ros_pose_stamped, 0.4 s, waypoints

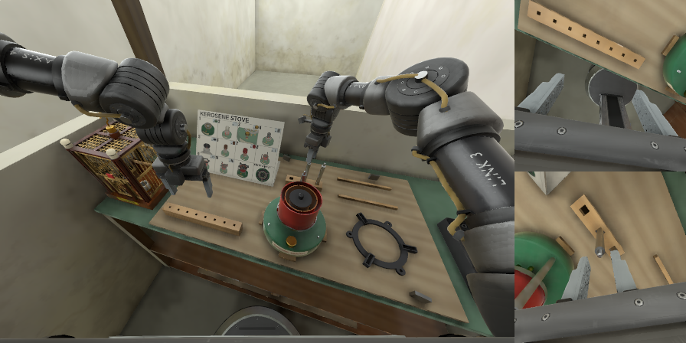R 672 -225 191, 0 0 -100, 77 -64 0, 30. L 440 189 260, 0 0 -100, -8 -100 0, 97. Base. Head 0 45. Camera 131 0 652, 70 0 -71, 0 -100 0
right_pose: {position: {x: 0.6720, y: -0.2254, z: 0.1909}, orientation: {x: -0.905, y: -0.426, z: 0.000, w: 0.001}}
right_gripper: {position: 0.0300}
left_pose: {position: {x: 0.4404, y: 0.1894, z: 0.2603}, orientation: {x: 0.999, y: -0.041, z: -0.001, w: 0.001}}
left_gripper: {position: 0.0967}
base: {forward: 0.0000, left: 0.0000, turn_left: 0.000}
head: {pan: -0.002, tilt: 0.789}

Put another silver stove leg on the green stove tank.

right_pose: {position: {x: 0.6732, y: -0.2229, z: 0.1442}, orientation: {x: -0.905, y: -0.425, z: 0.000, w: 0.001}}
left_pose: {position: {x: 0.4403, y: 0.1891, z: 0.2603}, orientation: {x: 0.999, y: -0.041, z: -0.001, w: 0.001}}
